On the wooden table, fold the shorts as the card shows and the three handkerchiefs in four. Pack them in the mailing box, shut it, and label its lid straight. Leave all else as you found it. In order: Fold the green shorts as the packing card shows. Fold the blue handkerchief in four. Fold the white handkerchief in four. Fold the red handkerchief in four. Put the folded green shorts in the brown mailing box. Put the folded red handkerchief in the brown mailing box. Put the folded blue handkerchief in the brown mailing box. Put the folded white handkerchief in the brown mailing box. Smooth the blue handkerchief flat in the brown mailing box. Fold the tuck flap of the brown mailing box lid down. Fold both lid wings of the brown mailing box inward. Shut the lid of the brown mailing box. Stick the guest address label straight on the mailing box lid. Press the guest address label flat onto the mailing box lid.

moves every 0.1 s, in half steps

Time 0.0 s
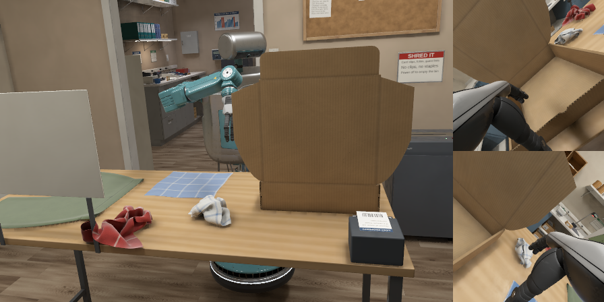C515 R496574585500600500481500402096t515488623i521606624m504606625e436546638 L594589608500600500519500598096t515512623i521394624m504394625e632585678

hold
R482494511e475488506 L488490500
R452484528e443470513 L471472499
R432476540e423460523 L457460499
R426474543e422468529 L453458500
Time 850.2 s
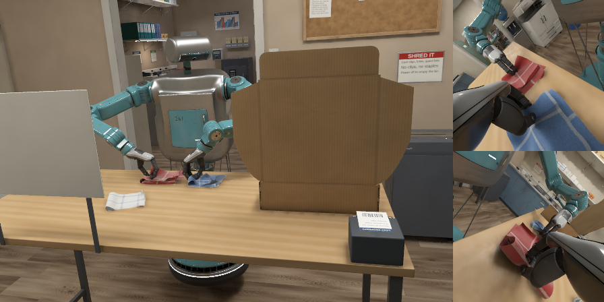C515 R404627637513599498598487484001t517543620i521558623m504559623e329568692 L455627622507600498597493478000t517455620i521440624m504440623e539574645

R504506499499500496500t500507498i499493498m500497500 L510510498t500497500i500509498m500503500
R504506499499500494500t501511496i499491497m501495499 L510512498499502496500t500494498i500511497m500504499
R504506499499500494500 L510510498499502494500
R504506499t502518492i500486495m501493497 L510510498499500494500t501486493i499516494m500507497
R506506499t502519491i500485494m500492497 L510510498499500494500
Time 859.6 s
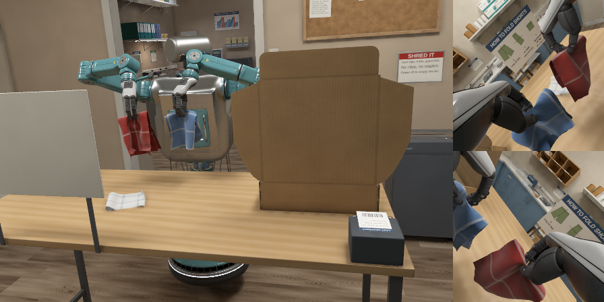C515 R400557618500600500505500400000t516541623i521557625m505556624e339517685 L448557616500600500543500590000t517458623i521443625m504443625e528533636

B500502500
B500507500
B501513500
B501520500
B501528500
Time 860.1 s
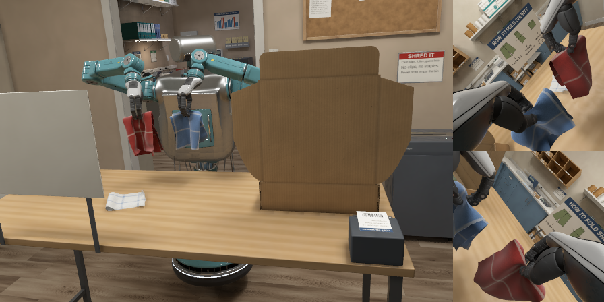C515 R405557617500600500505500400000t516541623i521557625m505556624e344517684 L453557615500600500543500590000t517458623i521443625m504443625e533533635

B501534499
R502498500 B502540499
B502546499
B502551499
B502555500
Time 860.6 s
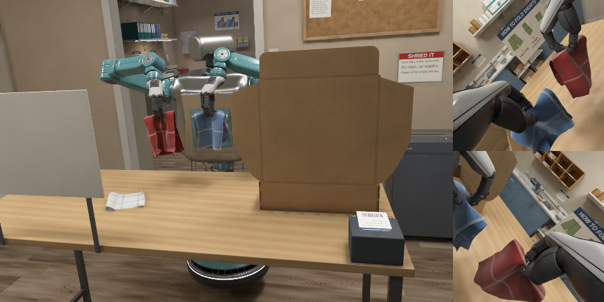C515 R430557610500600500505500400000t516541623i521557625m505556624e366517678 L478557608500600500543500590000t517458623i521443625m504443625e555533628

B502559500
B503562499
B503565499
B503568499
B503569499
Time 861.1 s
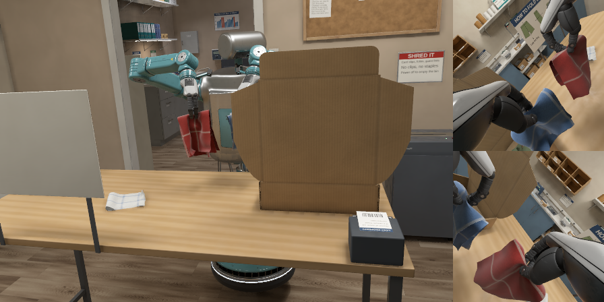C515 R465557600500600500504500400000t516541623i521557625m505556624e400517668 L513557598500600500543500590000t517458623i521443625m504443625e589533618

B503570499
B503570499
B503569499
B502567499
B502565499
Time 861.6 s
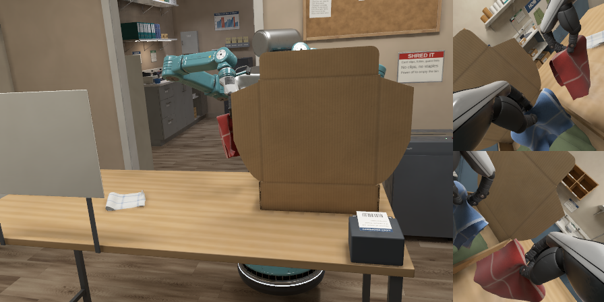C515 R502557589500600500504500400000t516541623i521557625m505556624e438517658 L550557587500600500544500590000t517458623i521443625m504443625e627533607

B503563499
B503560499
B502556500
B502551500
B502546499
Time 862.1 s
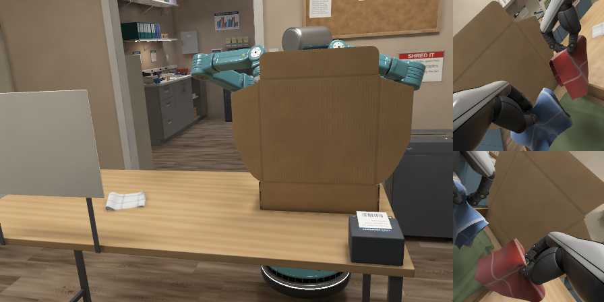C515 R532557581500600500504500400000t516541623i521557625m505556624e469517649 L580557578500600500544500590000t517458623i521443625m504443625e658533598

B502540499
B501534500
B501528500
B501521499
B501514499
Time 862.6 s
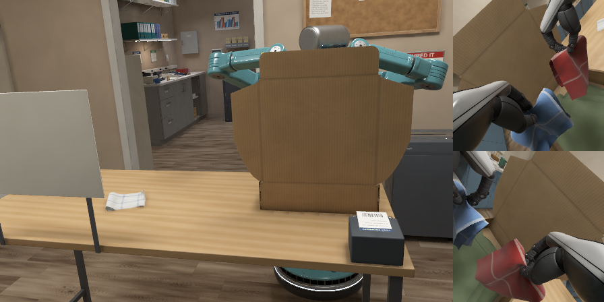C515 R547557576500600500504500400000t516541623i521557625m505556624e486517645 L595557574500600500544500590000t517458623i521443625m504443625e675533593

B500507500
hold
hold
hold
hold
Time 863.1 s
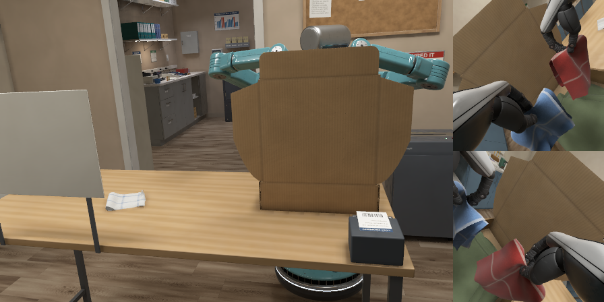C515 R548557576500600500504500400000t516541623i521557625m505556624e488517644 L596557574500600500544500590000t517458623i521443625m504443625e676533593

hold
hold
hold
hold
hold
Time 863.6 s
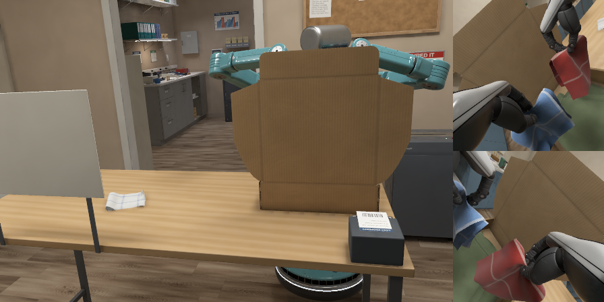C515 R548557576500600500504500400000t516541623i521557625m505556624e488517644 L596557574500600500544500590000t517458623i521443625m504443625e676533592

hold
hold
hold
hold
hold
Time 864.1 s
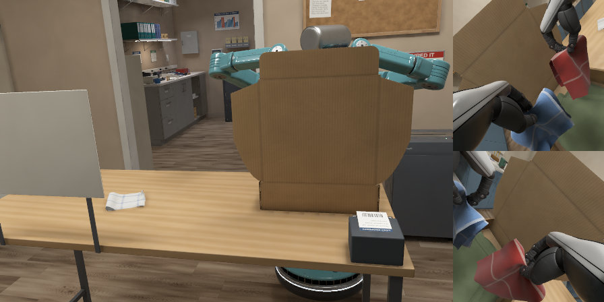C515 R548557576500600500504500400000t516541623i521557625m505556624e488517644 L596557574500600500544500590000t517458623i521443625m504443625e676533592

hold
hold
hold
hold
hold
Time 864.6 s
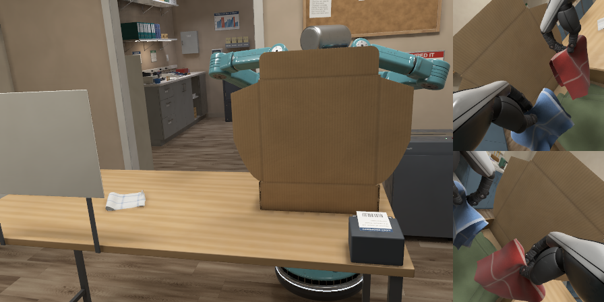C515 R548557576500600500504500400000t516541623i521557625m505556624e488517644 L596557574500600500544500590000t517458623i521443625m504443625e676533592

hold
R502514486496506501500 L502500500
R501528469492512501500 L506500497500498500500
R502534461490516502500 L508500497500496500500
R502534461490516502500 L508500497
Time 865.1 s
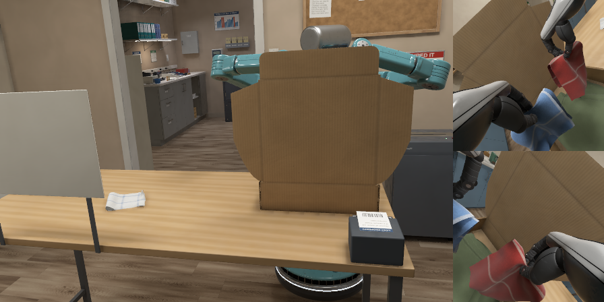C515 R548563570499600495495494400000t516541623i521557625m505556624e490518641 L597557573500600500542500591000t517458623i521443625m504443625e677533593

R502532463490516500500 L506498497500498500500
R500532464490516500500 L506498497500498500500
R502532463490514502500 L508500497500496500500
R502534461490514502500 L508500497
R502534463490516502500e523512478 L508500497500498500500
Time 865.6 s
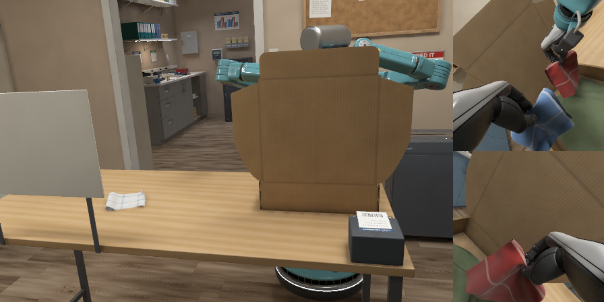C515 R549571559497599486481486403000t516541623i521557625m505556624e495523635 L599557572500600500540500591000t517458623i521443625m504443625e678533593

R502532465490514500500e523512478 L506500497500498500500
R500530474492508501500
R497528484494504501500
R496526490496502501500
R498524490494500501500
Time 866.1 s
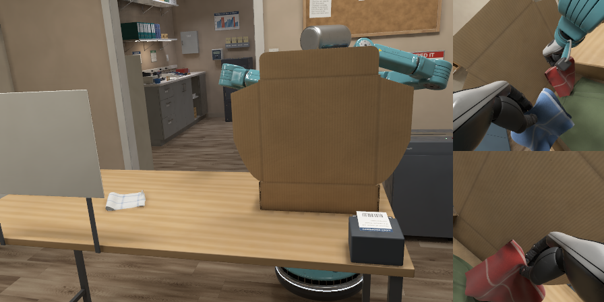C515 R548579554495598481476480405000t516541623i521557625m505556624e498526631 L600557572500600500540500592000t517458623i521443625m504443625e679534593

R498526488
R498526490496500501500
R496526490494500501500
R497526492494500501500
R500520500494500501500
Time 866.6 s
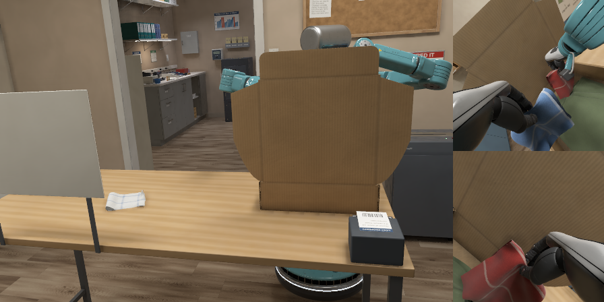C515 R548586551494597476476476406000t516541623i521557625m505556624e498531630 L600557572500600500540500592000t517458623i521443625m504443625e679534593

R503516508
R502516514496500503500e500500500
R503516516496500503500
R505514515494500501500
R505516515496500501500
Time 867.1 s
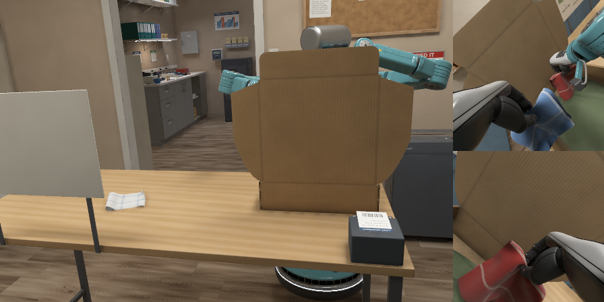C515 R549590555493596472476471407000t516541623i521557625m505556624e498533630 L600557572500600500540500592000t517458623i521443625m504443625e679534593

R505516515496500501500
R505516515496500501500
R505516517496500501500
R503514520496500501500
R503512520496500503500
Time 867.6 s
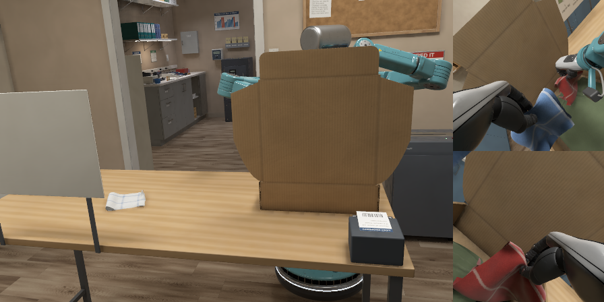C515 R550594559492595469477468408000t516541623i521557625m505556624e497535630 L600557572500600500540500592000t517458623i521443625m504443625e679534593

R505512519
R504508513498500500500
hold
hold
hold
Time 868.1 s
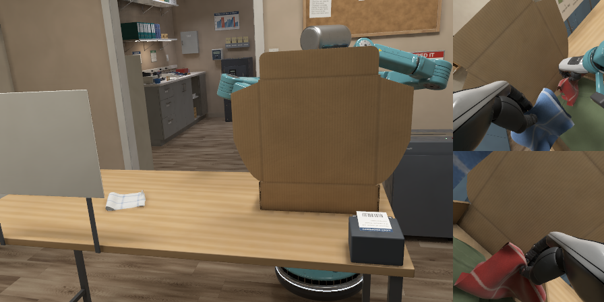C515 R550595561492594467477466409000t516541623i521557625m505556624e496536630 L600557572500600500540500592000t517458623i521443625m504443625e679534593

hold
R501506508
R505512517498500500500
R506514521496500501500e504506497
R506512521496500501500e504504497
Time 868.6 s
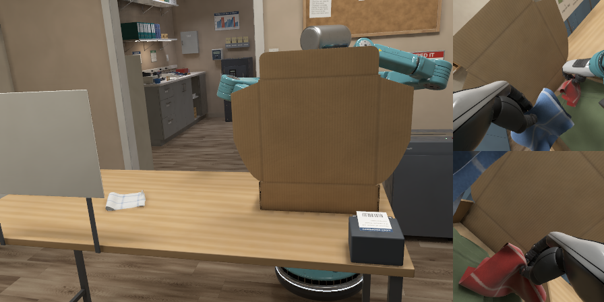C515 R551597564492594466477465409000t516541623i521557625m505556624e496537630 L600557572500600500540500592000t517458623i521443625m504443625e679534593

R505512519496500501500e504506497
R506514521496500503500
R506514521
R506514523498500500500
R506514523
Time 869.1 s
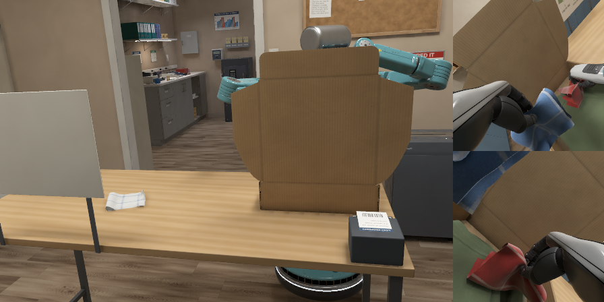C515 R553601570491593463477462410000t516541623i521557625m505556624e496540630 L600557572500600500540500592000t517458623i521443625m504443625e679534593

R506516523498500500500
R506514521
R506514523
R506514523498500500500e504508497
R506514523e509504494
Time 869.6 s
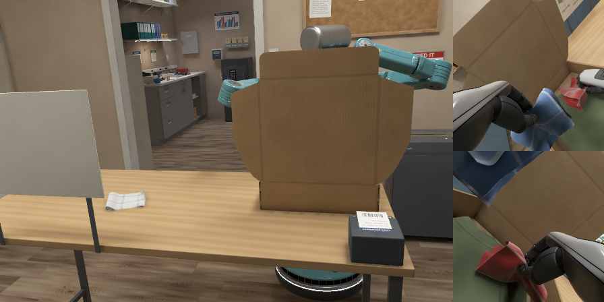C515 R554604576491592462477460411000t516541623i521556625m505556624e497543629 L600557572500600500540500592000t517458623i521443625m504443625e679534593

R506514523498500500500
R506514523
R506516521 L500498500
R506516521
R506516521502500500500
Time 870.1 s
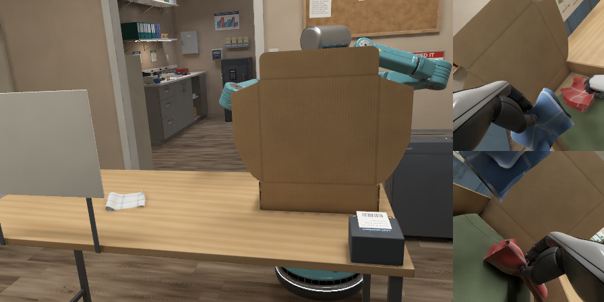C515 R556608582491592461478460411000t516541623i521557625m505556624e498546628 L600557572500600500540500592000t517458623i521443625m504443625e679534593

R506516521
R506518521504500499500
R506516521
R506516521502500500500
R505516519502500500500e510508496
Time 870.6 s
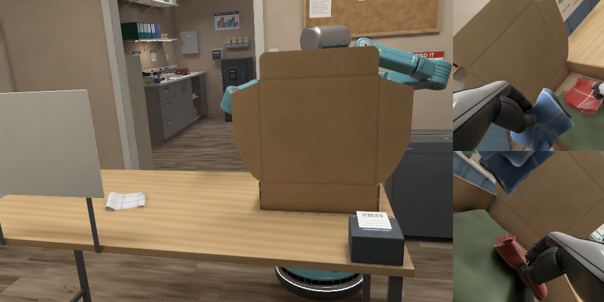C515 R557612588491592463477462410000t516541623i521556625m505556624e499550627 L600557572500600500540500592000t517458623i521443625m504443625e679534593

R505516515504500499500
R504514512506500499500
R502514510508500499500
R502512510508500499500 L500500500
R502512510506500499500
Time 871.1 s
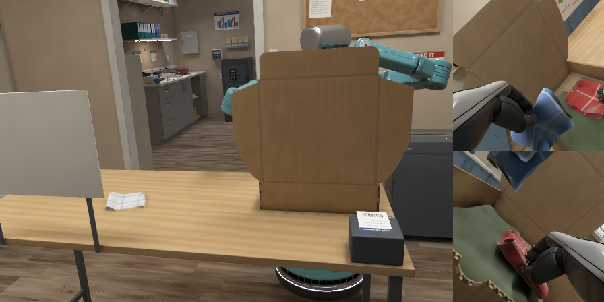C515 R558616591492595468477467408000t516541623i521556625m505556624e500551627 L600557572500600500540500592000t517458623i521443625m504443625e679534593

R504512510506500499500
R501508506
hold
hold
R500500500
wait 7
R501490504502500498500
